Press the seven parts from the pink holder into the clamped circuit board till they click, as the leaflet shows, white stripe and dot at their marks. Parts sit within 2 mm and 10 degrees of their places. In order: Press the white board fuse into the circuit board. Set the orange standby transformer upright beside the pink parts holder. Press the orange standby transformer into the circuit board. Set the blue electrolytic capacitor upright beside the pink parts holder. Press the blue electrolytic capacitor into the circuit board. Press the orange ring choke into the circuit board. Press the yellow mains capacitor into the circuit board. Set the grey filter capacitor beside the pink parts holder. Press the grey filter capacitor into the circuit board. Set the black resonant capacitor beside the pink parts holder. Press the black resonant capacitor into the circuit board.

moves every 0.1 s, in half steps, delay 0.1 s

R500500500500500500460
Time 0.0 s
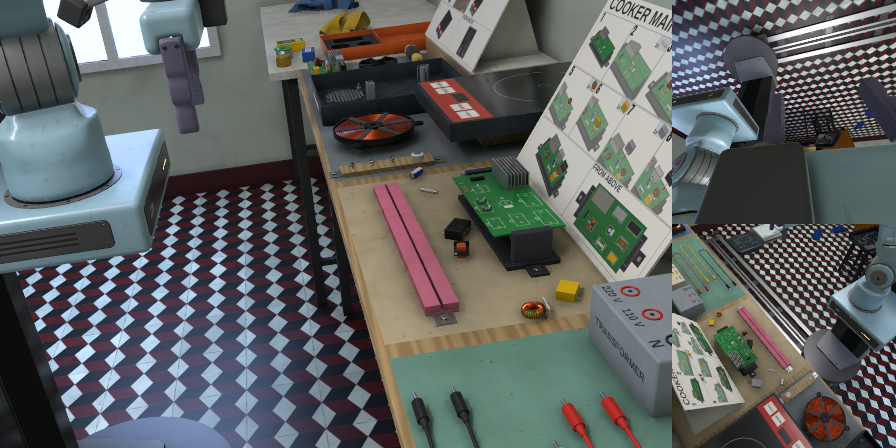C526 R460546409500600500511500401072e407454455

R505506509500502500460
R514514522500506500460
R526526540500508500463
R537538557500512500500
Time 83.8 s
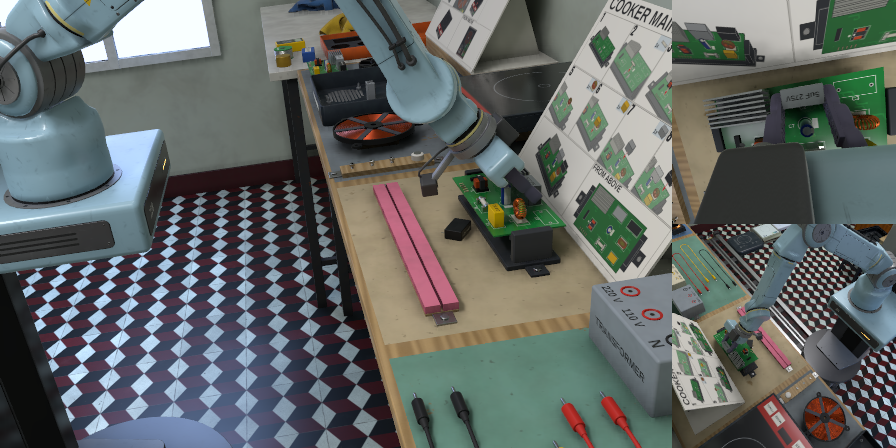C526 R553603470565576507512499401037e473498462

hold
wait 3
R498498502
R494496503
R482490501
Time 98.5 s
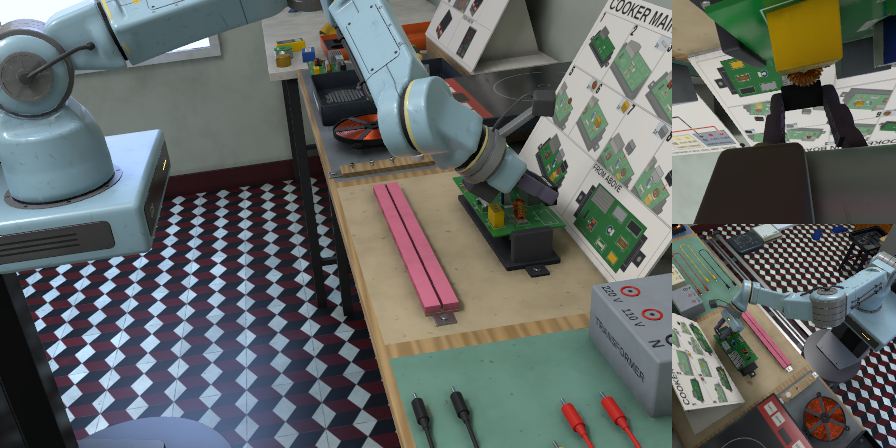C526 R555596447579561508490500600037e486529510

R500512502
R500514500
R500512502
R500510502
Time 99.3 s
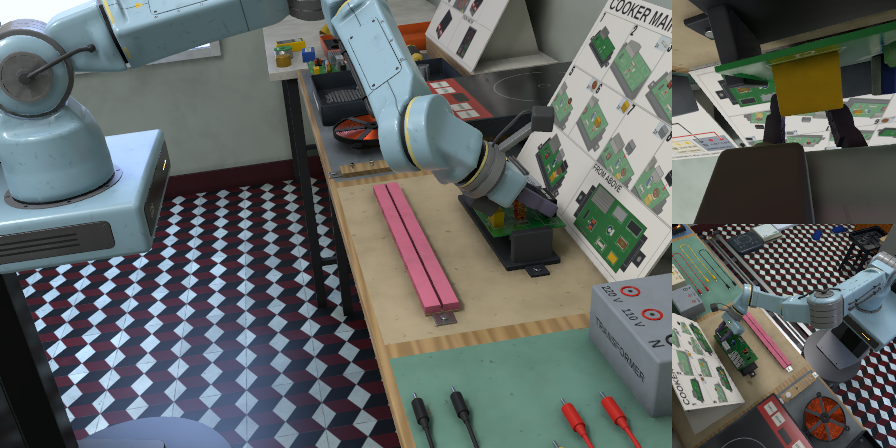C526 R555601447579560509489499599037e487532509

R500506498
R501506496
R501506494
R501506492
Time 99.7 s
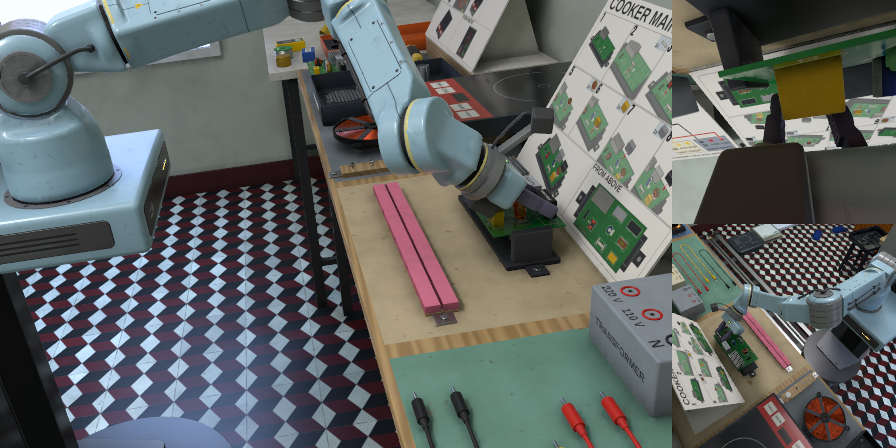C526 R556601447579560509489499599037e487533509

hold
hold
R500508498
R500512500
R500516500
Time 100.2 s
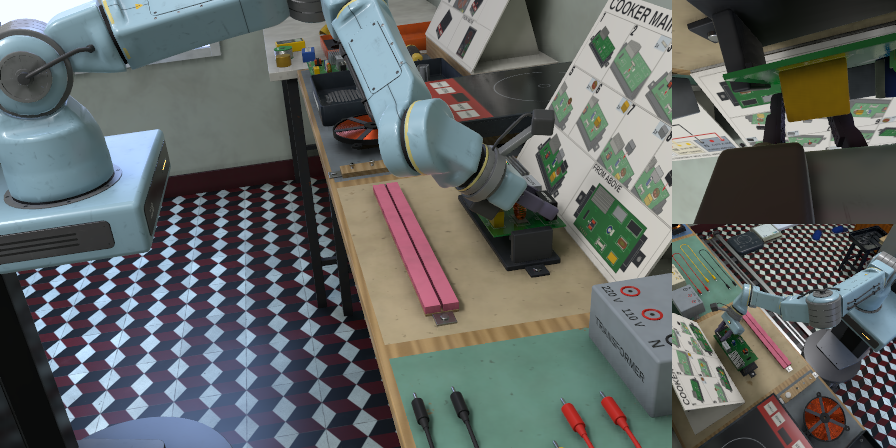C526 R556602447580560510489499599037e487533508

R500518500
hold
hold
R500506500500500502500
R500502500500500502510
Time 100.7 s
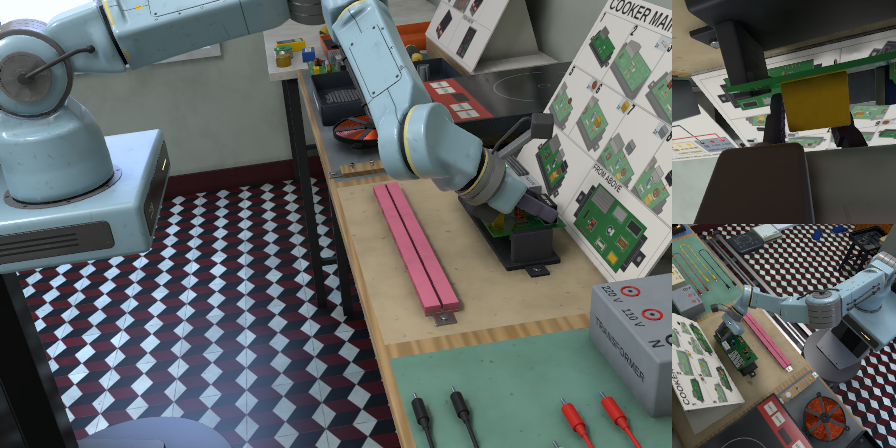C526 R556603447580560509489499599037e487534508

R500502500500500502507
hold
hold
hold
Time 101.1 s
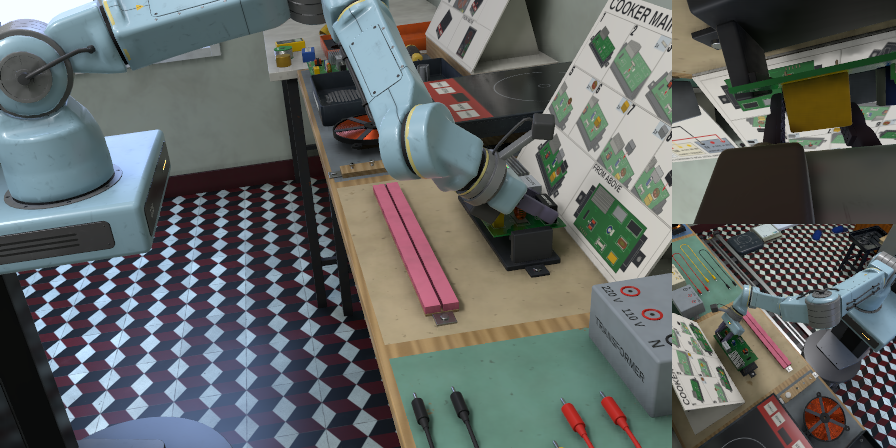C526 R556603446579560510489499599044e487533508

hold
R500498498
R497496496
R485484494
R471468494e493476509
R456448491
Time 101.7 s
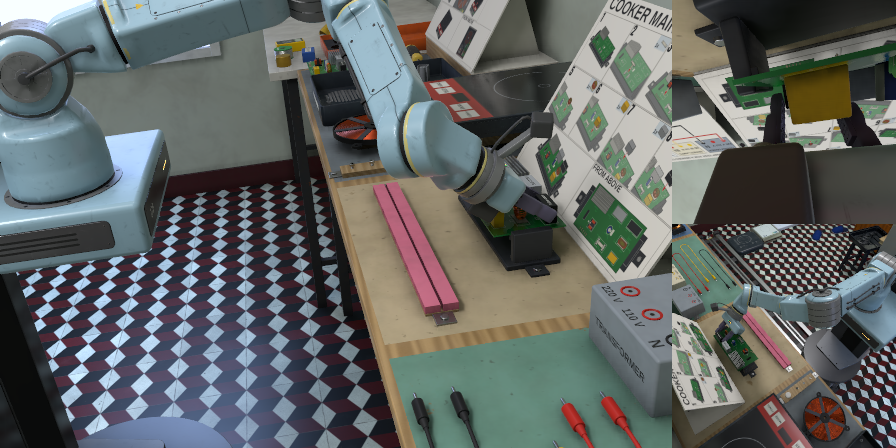C526 R554602446579560510489499599044e487532508

R445434486
R432422476
R426416469e477418485
R430420468
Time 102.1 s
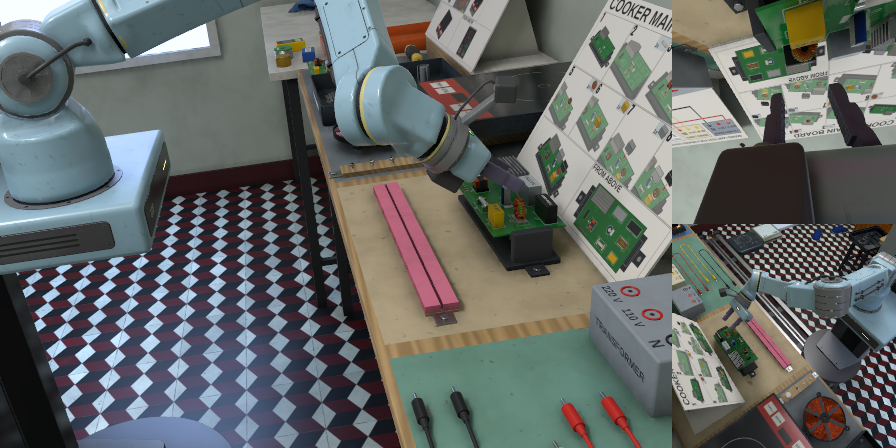C526 R542588443579560510489499599044e484519508

R441432471
R454448477
R467464483
R485482492
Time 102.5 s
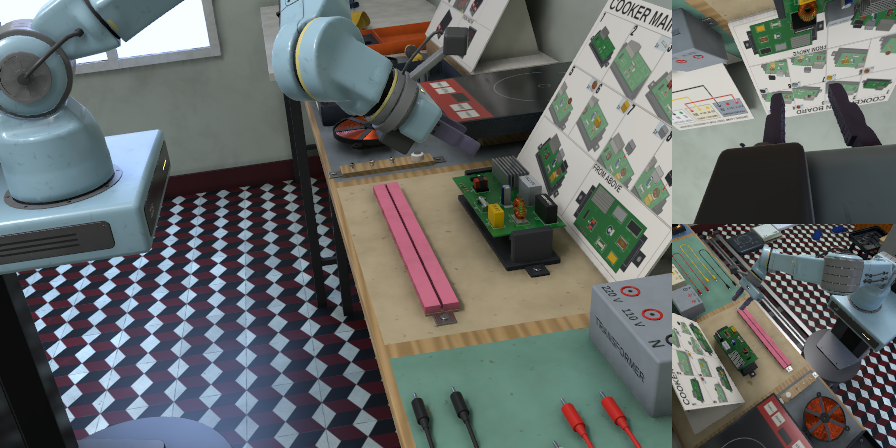C526 R529573437579560510489499599044e479504504

R495494497
hold
R500500500
hold
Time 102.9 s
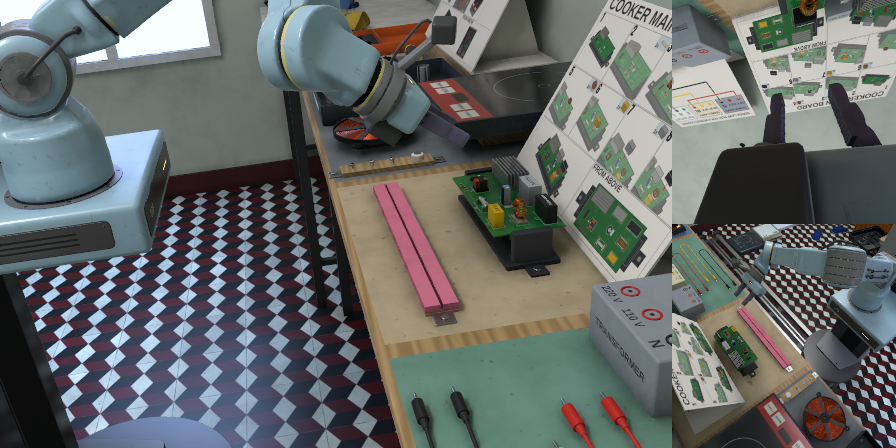C526 R527571436579560510489499599044e478501503

hold
hold
hold
hold
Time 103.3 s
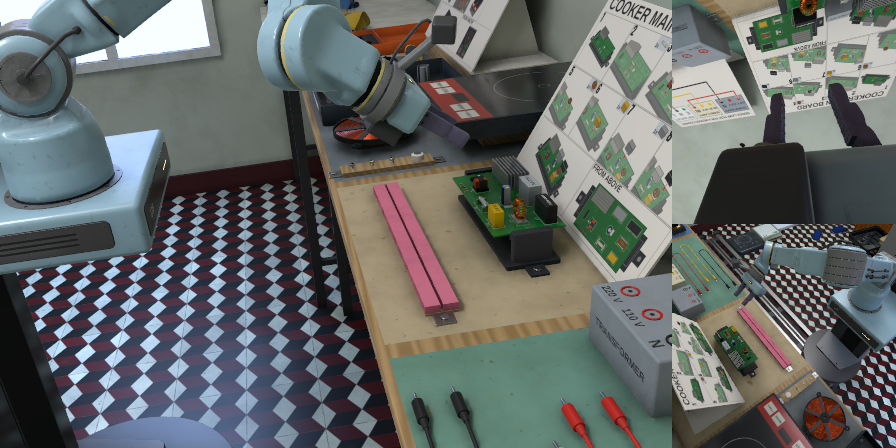C526 R527571436579560510489499599044e478501503

hold
hold
hold
hold
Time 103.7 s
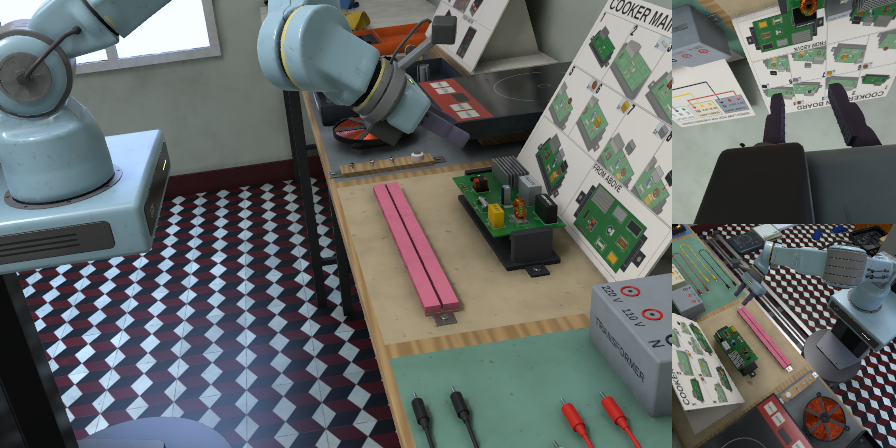C526 R527571436579560510489499599044e478501503

done
